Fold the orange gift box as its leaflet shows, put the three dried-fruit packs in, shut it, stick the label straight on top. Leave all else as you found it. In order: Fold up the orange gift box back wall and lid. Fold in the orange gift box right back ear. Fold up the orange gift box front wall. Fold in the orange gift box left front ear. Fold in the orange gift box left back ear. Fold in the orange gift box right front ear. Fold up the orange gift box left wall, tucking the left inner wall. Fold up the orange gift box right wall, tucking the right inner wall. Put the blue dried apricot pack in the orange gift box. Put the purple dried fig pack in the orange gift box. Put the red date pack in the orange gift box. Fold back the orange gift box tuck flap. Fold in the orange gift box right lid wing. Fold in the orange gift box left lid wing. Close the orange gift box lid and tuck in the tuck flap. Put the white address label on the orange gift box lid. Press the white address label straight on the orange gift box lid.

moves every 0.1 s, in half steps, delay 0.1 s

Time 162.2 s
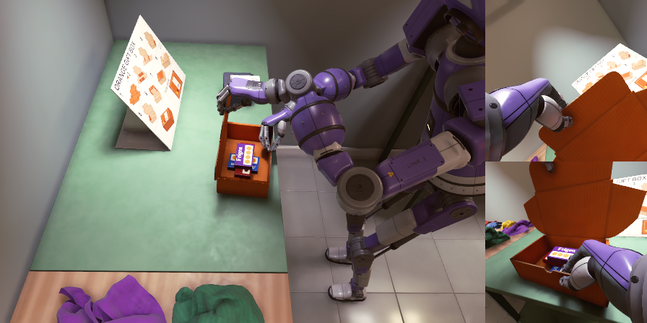C550 R539725454494576436400493501000t516541624i522554626m504553625r487551623e631696524 L501670440446584505582554480000t515461624i521445626m504447625r487449623e576661364

Rt504536480i497478489m501491495 L519544500503500537500t505467483m501510495r502508496
Rr502492496 L516554501502500534500t504467482i493520490r501506497
Rr502493497 L513562500501500530500i496521489
L508562500501500523500t504469482i497522489r501506497
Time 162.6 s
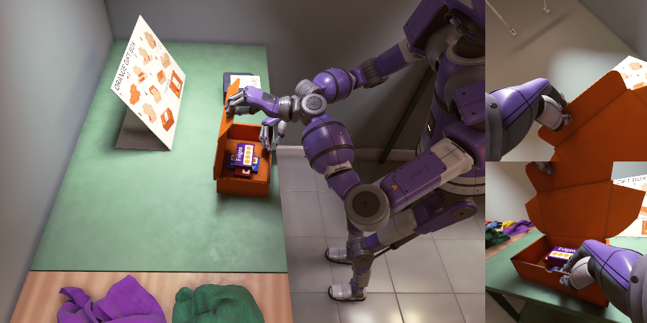C550 R539725454494576436400493501000t515542624i521554625m504553625r487551622e631696524 L506673440425565508563575482000t516458623i522446625m505447625r487449622e583671360

Ri498477488r502492496 L506556502500500513500
L504554501501500504500t503474488i499516493m500507497r501503499
L508554500505496497500t501490497i499506498m500503499r500501500e515520507
L512554502509494492500t500499500i499501500m500502500r499500500
